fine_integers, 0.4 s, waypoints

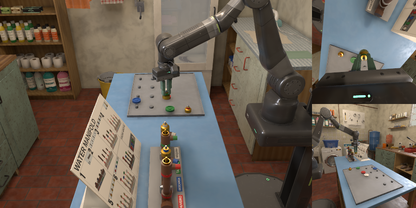R 585 7 198, 0 -1 -100, 89 46 0, 17. Base. Camera 602 1077 791, 2 -85 -52, -100 -1 -3
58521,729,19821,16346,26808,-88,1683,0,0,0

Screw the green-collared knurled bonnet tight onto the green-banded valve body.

58003,14646,23677,10520,29660,-32,43,-1,-5,-5
